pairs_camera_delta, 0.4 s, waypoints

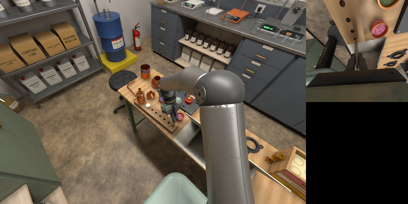R 129 100 735, 30 84 45, 80 -48 37, 11. Base. Head 46 53. Camera 765, 0 -60 -80

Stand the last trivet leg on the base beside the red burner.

position x=+58 y=-90 z=+53 rotation rx=-0.1 ry=-2.8 rz=-4.2 grip=-11 | base forward=+0 left=+0 turn_left=+0.0
